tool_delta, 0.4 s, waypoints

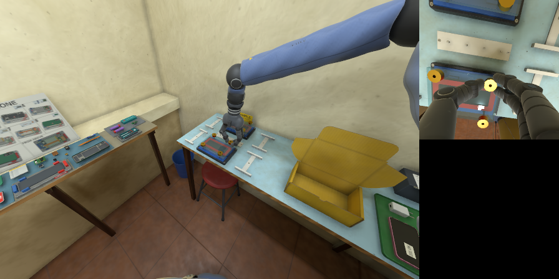R 116 514 598, 0 100 0, 85 0 -52, 16, tips 0 -20 177, 15 17 178, -15 20 178. Base. Camera 580, 0 64 76, 100 0 0

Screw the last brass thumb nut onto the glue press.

R500500500500500588485t500508497i500496499m500492498 B500500500
